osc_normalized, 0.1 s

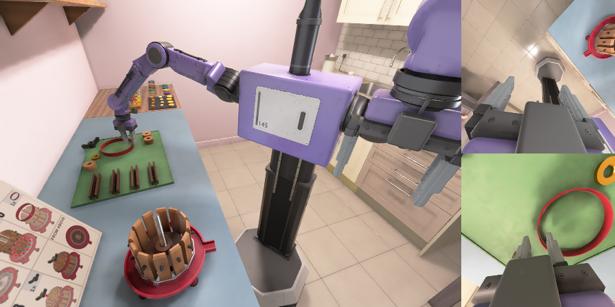R 253 -748 908, 0 0 -100, 54 -84 0, 34. L 389 260 1267, 0 0 -100, 0 -100 0, 94. Base. Camera 710 216 1468, -68 -48 -56, -59 81 2

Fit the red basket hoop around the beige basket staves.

[-0.003, -0.002, -0.034, 0.003, 0.004, -0.013, 0.28, 0.000, 0.000, 0.000, 0.000, 0.000, 0.000, -1.00, 0.000, 0.000, 0.000]
